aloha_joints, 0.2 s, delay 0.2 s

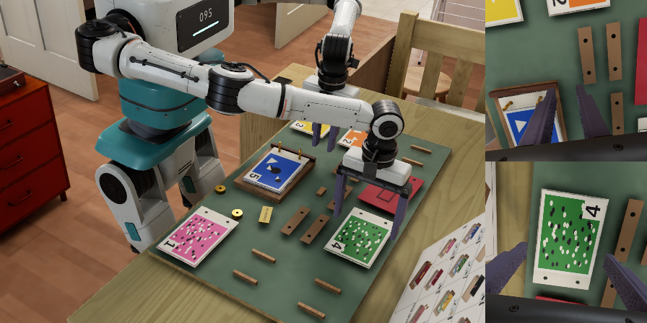R joints 87 -1 -104 29 -79 81 -60, 628 -84 59, 0 0 -100, -100 0 0, 119. L joints 90 29 -95 101 -90 85 -18, 438 93 94, -1 0 -100, 100 -1 -1, 31. Torso joints 375. Base. Camera 863 -970 844, -43 69 -58, 84 54 1
[1.570, 0.503, -1.652, 1.769, -1.579, 1.490, -0.318, 0.24, 1.525, -0.025, -1.812, 0.498, -1.379, 1.413, -1.052, 0.93, 0.375, 0.000, 0.000, 0.000]

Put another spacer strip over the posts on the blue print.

[1.522, 0.551, -1.675, 1.623, -1.622, 1.445, -0.507, 0.24, 1.525, -0.024, -1.812, 0.501, -1.379, 1.413, -1.051, 0.93, 0.375, 0.000, 0.000, 0.000]
